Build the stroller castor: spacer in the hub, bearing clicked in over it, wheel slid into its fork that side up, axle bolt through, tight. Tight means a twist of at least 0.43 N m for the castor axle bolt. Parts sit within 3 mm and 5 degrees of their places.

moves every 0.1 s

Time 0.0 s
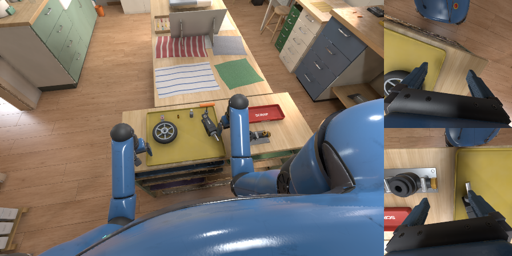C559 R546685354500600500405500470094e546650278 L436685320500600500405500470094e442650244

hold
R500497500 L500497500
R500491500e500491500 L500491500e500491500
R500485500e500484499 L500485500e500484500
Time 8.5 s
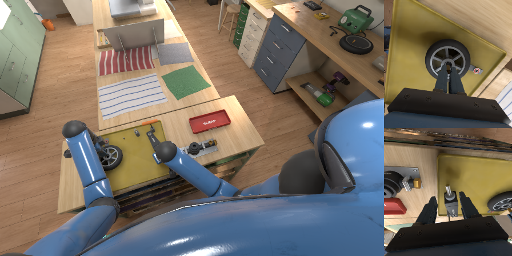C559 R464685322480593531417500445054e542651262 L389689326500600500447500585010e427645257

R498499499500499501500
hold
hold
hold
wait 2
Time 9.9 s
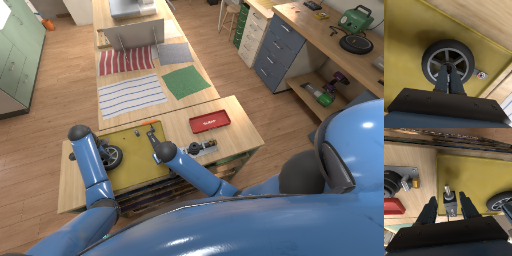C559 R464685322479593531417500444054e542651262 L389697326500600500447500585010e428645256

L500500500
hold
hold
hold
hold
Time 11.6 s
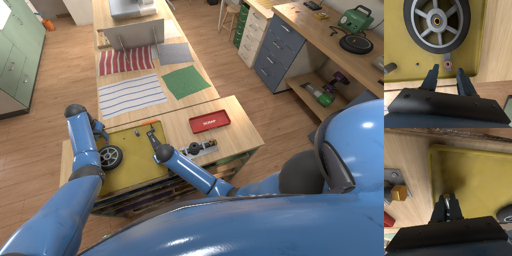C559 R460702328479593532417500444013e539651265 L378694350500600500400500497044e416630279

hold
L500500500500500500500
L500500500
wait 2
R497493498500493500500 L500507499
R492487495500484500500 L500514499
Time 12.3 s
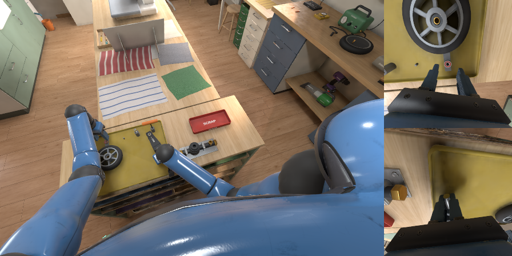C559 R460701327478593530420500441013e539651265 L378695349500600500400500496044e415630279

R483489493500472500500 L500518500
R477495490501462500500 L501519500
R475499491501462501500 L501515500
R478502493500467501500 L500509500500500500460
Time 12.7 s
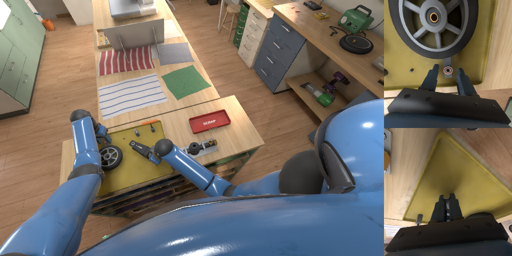C559 R451699323466593516459500409013e535650267 L378703349500600500400500497044e415629280

R487507496500480500500 L500504500501500500460
R495510498500491500500 L500502500501500500460
R498506499
L500499499500500500460
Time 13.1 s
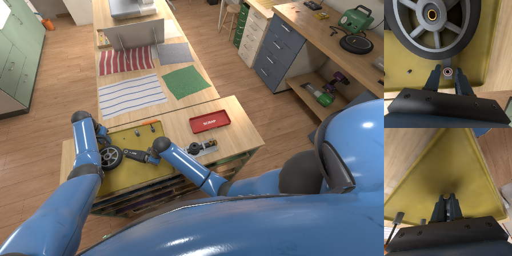C559 R447702322463593508478500403013e533650270 L378705349500600501400500497028e415629280

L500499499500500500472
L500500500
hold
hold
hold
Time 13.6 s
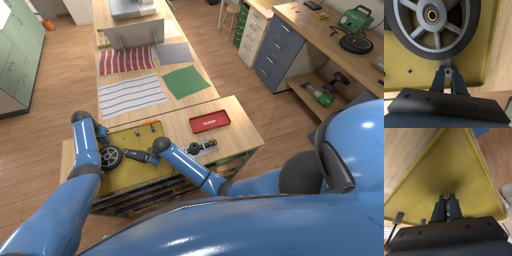C559 R447702322464593508477500403013e532650270 L378705349500600500400500497019e415629280

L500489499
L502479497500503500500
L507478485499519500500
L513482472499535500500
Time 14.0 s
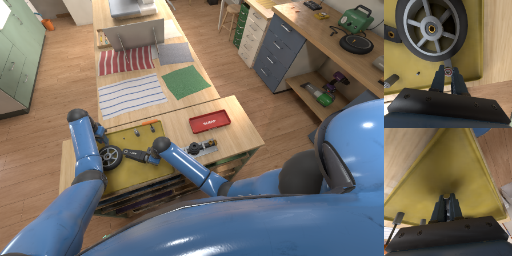C559 R447702322464593508477500403013e532650270 L380697345500600500401500516020e417633276

L517488464500544500500
L518494462500547500500
L515498466499542500500
L512499473499534500500
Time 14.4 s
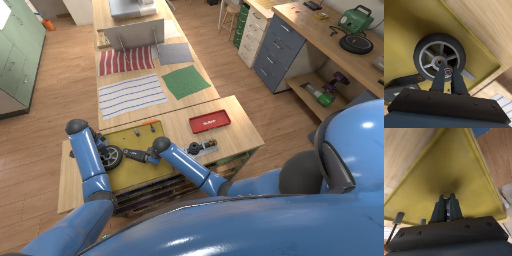C559 R447702322464593509477500403013e532650270 L387694330500600500431500573019e424643261

L509499481500524500500
L506499488500515500500
L503500494
hold
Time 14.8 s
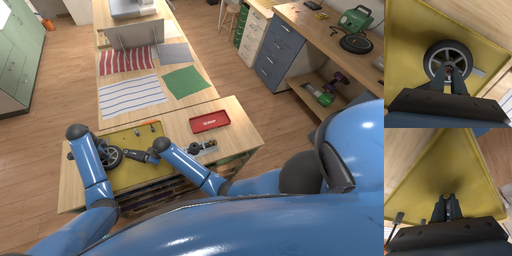C559 R447702322464593508477500403013e532650270 L389694325500600500446500584019e427645256

L500500500500500500500
hold
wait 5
L500506500
L500511500499501500511
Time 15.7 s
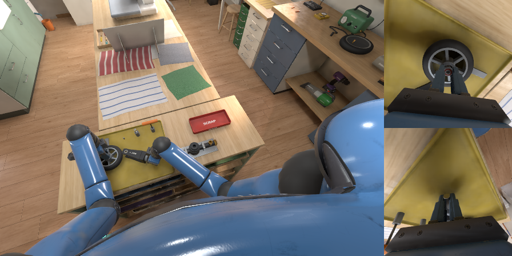C559 R447702322464593508477500403013e532650270 L389696325500600500447500585019e427645256

L500509500
hold
hold
hold
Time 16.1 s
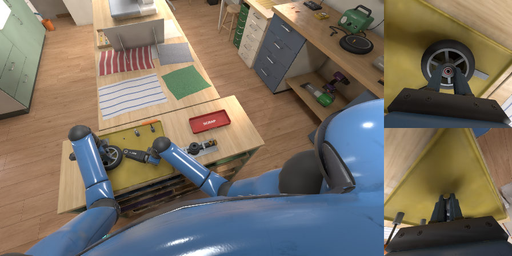C559 R447702322464593508477500403013e532650270 L389697326500600500447500585030e427645256

hold
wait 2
L500495500
L500491500500500500483
hold
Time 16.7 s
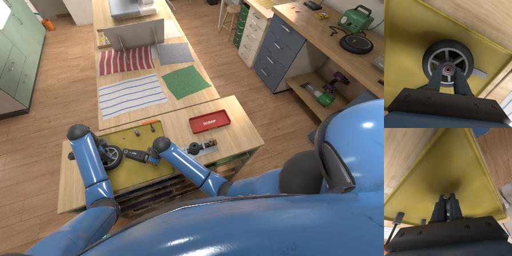C559 R447702322464593508477500403013e532650270 L389695326500600500447500585030e427645256

hold
L501501500
L500501500
L500502499
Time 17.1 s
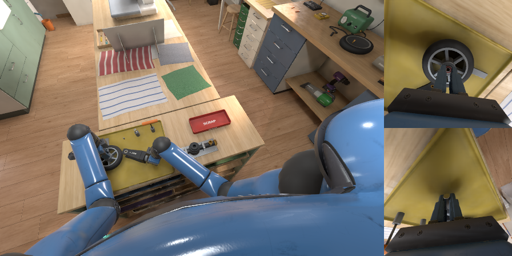C559 R447702322464593508477500403013e532650270 L389695326500600500447500585013e427645256

L500502500
L500504500
L500507500
L500511499
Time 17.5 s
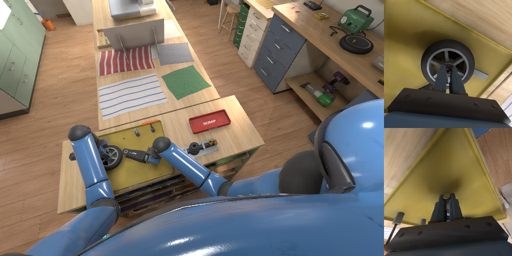C559 R447702322464593509477500403013e532650270 L389697326500600500447500585013e427645256

L501514499
L500519499
L500522499
L500522499
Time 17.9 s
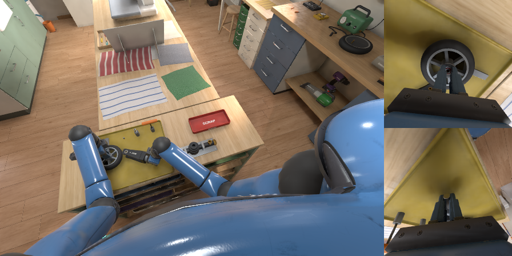C559 R446702323463593509477500403013e531650272 L388698327499600501447499585014e425645258

hold
R497501503500500500500
L501522499500500500500
hold
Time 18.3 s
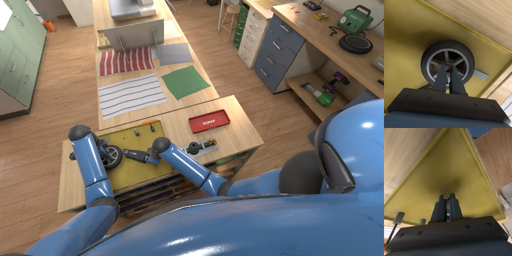C559 R446702323463593509477501403013e531650271 L388697327500600500447500585014e425645258

L500521499
L500513499
L501505499
L501499500
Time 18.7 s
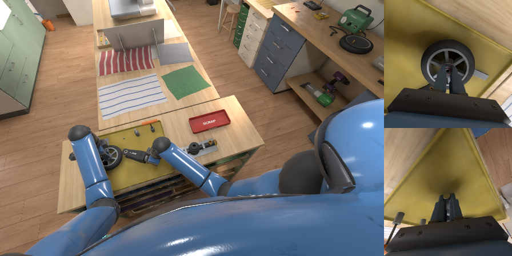C559 R447702322464593509477500403013e532650270 L389697326500600499447501585013e427645256

L501495500500501500540
L501494499500509500540
L501495499501519500540
L500496499501530500540
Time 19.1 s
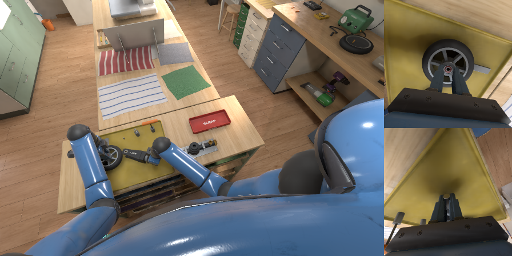C559 R447702322464593509477500403013e532650270 L389695326500600500466500594031e427645256

L500497500500537501537
L500498500500535501500
L500499500500529500500
L500499500500521500500
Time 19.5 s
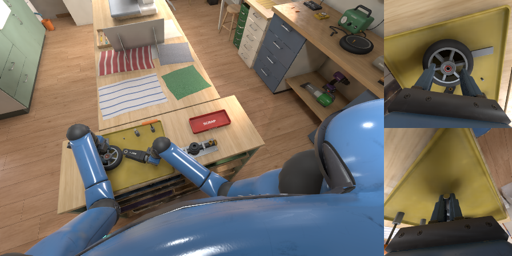C559 R447702322464593509477500403013e533650269 L389694325500600500514500599060e428645255

L500499500500514500500
L500499500500507500500
hold
hold
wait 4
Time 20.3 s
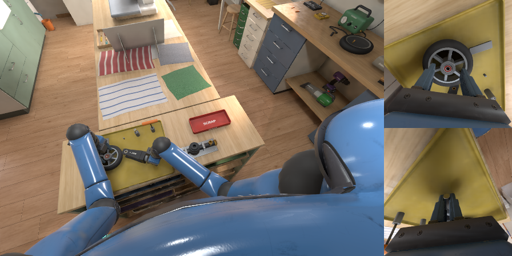C559 R447702322464593509477500403013e533650270 L389694326500600500523500597060e427645256

L501506499
L500512499
L500512500
L500509500500500500460
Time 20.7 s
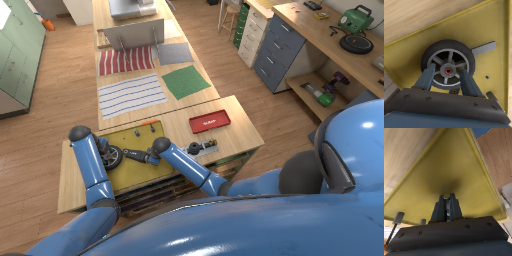C559 R447702322464593509477500403013e533650270 L389698326500600500523500597060e428645256

L500505500500500500460
L500502499500500500460
hold
L501500500500500500460
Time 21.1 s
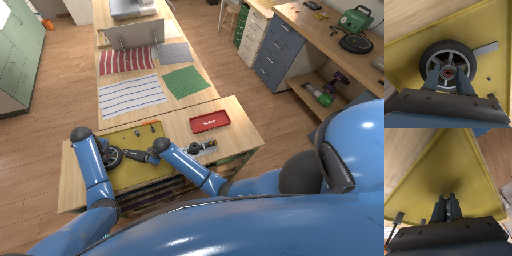C559 R447702322464593509477500403013e533650270 L389700325500600500523500597040e428645255

L501500500500500500490
L501500500500500500490
L500500500500500500490
hold
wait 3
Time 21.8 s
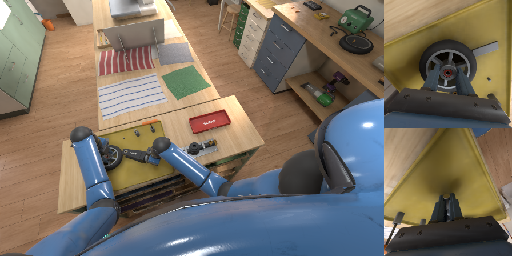C559 R447702322464593509477500403013e532650270 L389700326500600500523500597040e428645256

L503495501
L507492503
L515493507
L523496511
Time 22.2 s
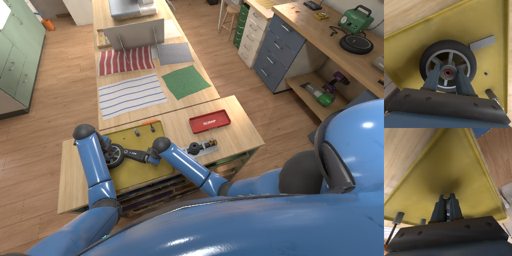C559 R447702322464593509477500403013e533650270 L394697328500600500523500597040e429646256

L525498512
L522499511
L516499507
L510499504
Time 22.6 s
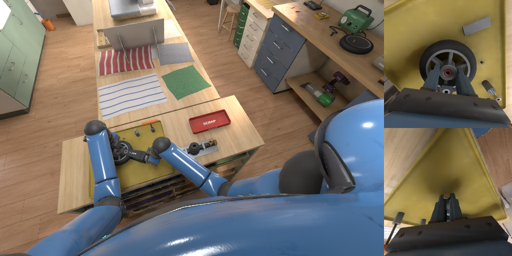C559 R447702322464593509477500403013e532650269 L403697332500600500523500597040e431645257

L505499502
hold
hold
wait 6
L502499500
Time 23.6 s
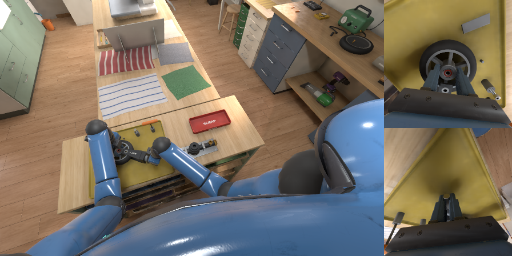C559 R447702322464593509477500403013e533650270 L403697332500600500523500597040e432645258

L504499500
L509499498
L515499497
L519499496
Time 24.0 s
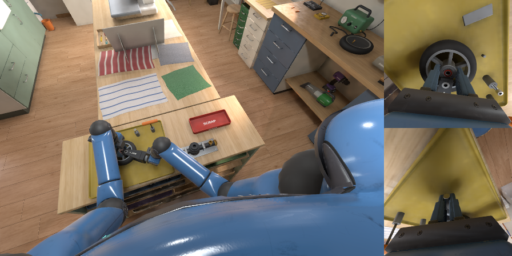C559 R447702322464593509477500403013e533650269 L407697332500600500523500597040e433646256

L519499495500500499500
L515499496
L510500497
L505499499
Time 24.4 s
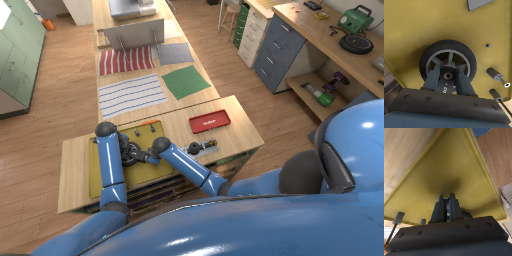C559 R447702322464593509477500403013e532650270 L414698330500600500523500597040e435647253

L502500500500500500514
hold
L500501500
hold
